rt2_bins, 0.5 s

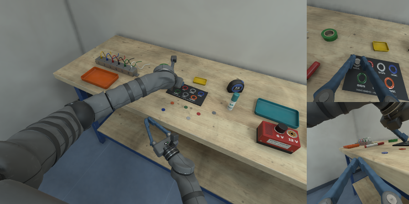R 514 190 -18, 62 78 10, 78 -62 0, 0. L 775 113 26, 75 -13 -65, -18 -98 0, 16. Camera 96 25 577, 66 22 -72, 32 -95 0

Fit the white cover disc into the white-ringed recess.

0 128 128 128 128 128 128 255 128 128 128 128 128 128 213
